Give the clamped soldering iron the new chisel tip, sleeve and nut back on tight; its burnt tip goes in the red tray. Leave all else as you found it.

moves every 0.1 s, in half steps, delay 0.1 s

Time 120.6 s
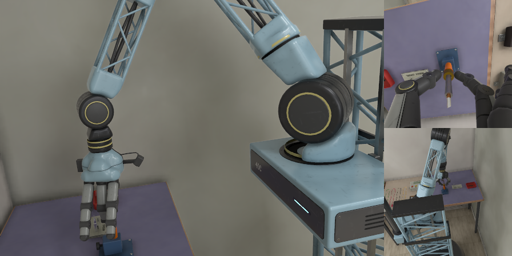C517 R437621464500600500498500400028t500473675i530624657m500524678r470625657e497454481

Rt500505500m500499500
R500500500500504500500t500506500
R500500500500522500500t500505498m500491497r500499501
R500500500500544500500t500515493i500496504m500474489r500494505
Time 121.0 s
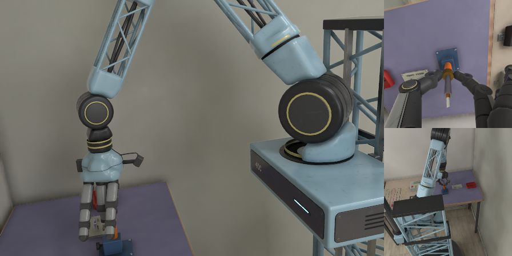C517 R437621464500600500497500400022t500477676i530624657m500523679r470625657e497454481

R501500498500572500500t500525488i500493506m500459479r500493506
R500500500500592500500t500528486i500493506m500456475r500493506
R500498500500602500500t500528486i500492506r500492506
R500498500500604500500i500492506r500492506
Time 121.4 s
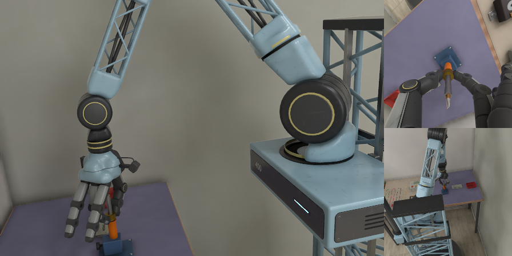C517 R437621464500600500452500412017t500479675i530619662m500520678r470619662e496453474

R500498500500606500500i500492506r500492506
R500498500500606500500i500492505r500492505
R500498500501606498500i500492505r500492505
R500498500501606498500i500492505r500493504
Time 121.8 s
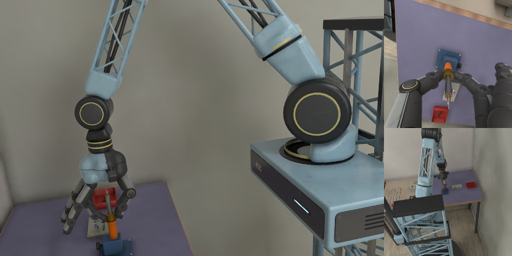C517 R437621464500600500405500470017t500479675i530610668m500520677r470609669e494451465

R500498500500606500500i500492505r500492504
R500498500500606500500
R500498500500606500500i500496502r500494503
R500498500501606498500r500495502
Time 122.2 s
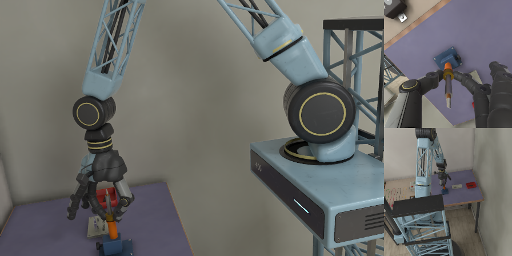C517 R436621464500600500411500545017t500479675i530601674m500520677r470600674e493451455

R500498500501604498500
R500498500501604498500i500498501r500497501
R500498500500604500500
R500498500500602500500
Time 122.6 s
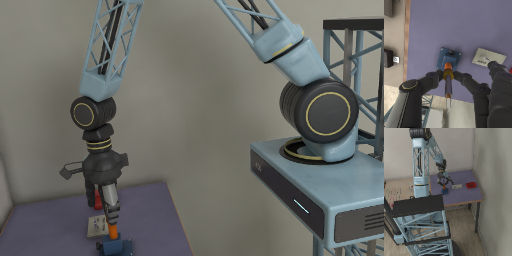C517 R436621464500600500466500594017t500479675i530599675m500520677r470595676e491452444

R500498500500592500500
R500498500500576500500e495504474
R502498501500554500500
R502498501500538500500
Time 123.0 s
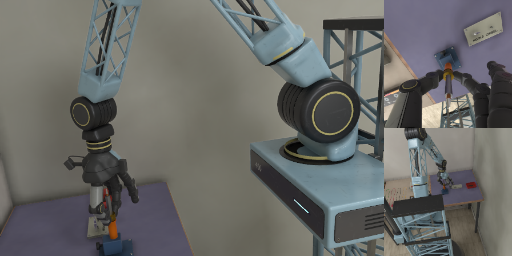C517 R436621464500600500532500595017t500479675i530597676m500520678r470595676e490453436

R500498500500530500500
R500498500498528499500
R500498500498526499500
R500498500500528500500
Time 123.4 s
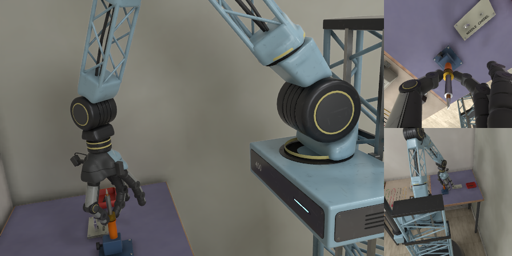C517 R436621464500600500554500584017t500479675i530597676m500520677r470595676e489454434

R500498500500528500500
R500498500500528500500
R500498500500528500500
R500498500500528500500
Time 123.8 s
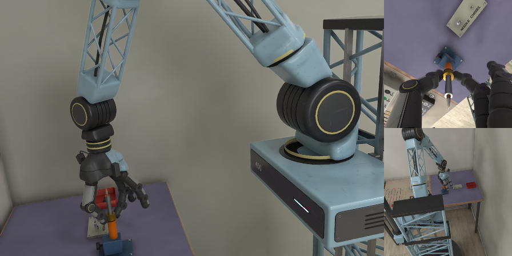C517 R436621464500600500569500572017t500479675i530597676m500520677r470595676e489454431

R500500500500522500500
R500498500500516500500
R500498500500512500500
R500500500500496500500
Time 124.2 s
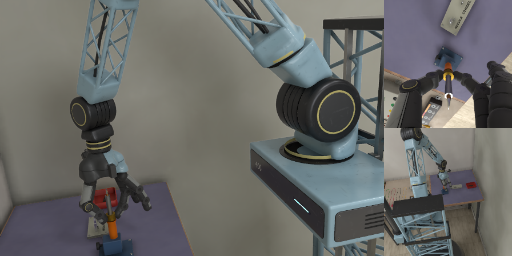C517 R436621464500600500579500561017t500479675i530597676m500520677r470595676e489455428

hold
hold
hold
hold
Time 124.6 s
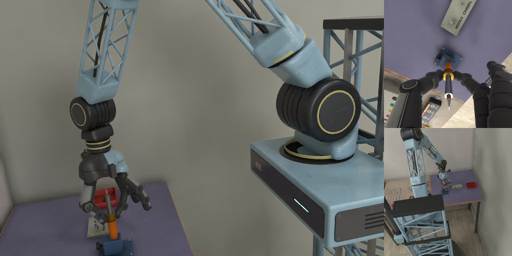C517 R436621464501600500578499563017t500479675i530597676m500520677r470595676e488455428

R500500500500512500500
R500500500500524500500
R500500500500528500500
R500500500500528500500
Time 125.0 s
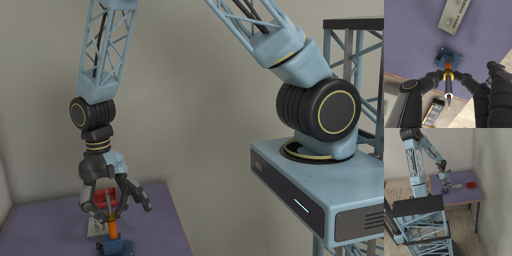C517 R436621464501600501584499554017t500479675i530597676m500520677r470595676e488456427

R500500500500518500500
hold
R500500500499504502500
hold
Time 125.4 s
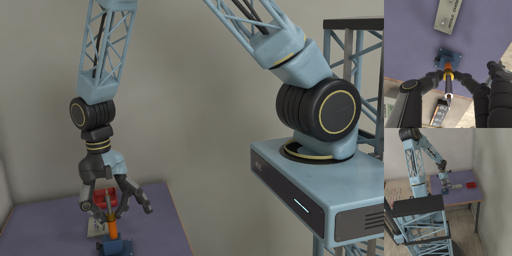C517 R436621464501600501588499547017t500479675i530597676m500520677r470595676e488456425

hold
Rt500521491m500466484
R500500500500502500500t500507498m500488496
Rt500499500m500500501
Rm500501500
Rt500499500
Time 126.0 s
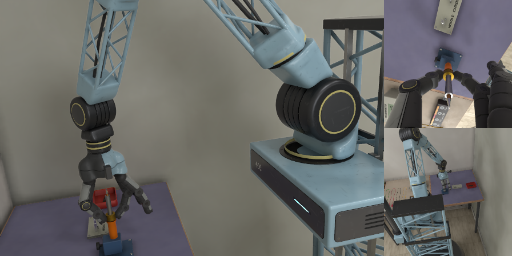C517 R436621464500600501589500546020t500478676i530597676m500522678r470595676e488456425

Rm500500499
Rt500498499m500502499
R500498500t500499499i500502499m500500499r500502499
R500488500t500495500i500505497m500504500r500505497
R500476500t500492500i500515491m500507500r500517491
R503454499t500489501i500519487m500510501r500520488
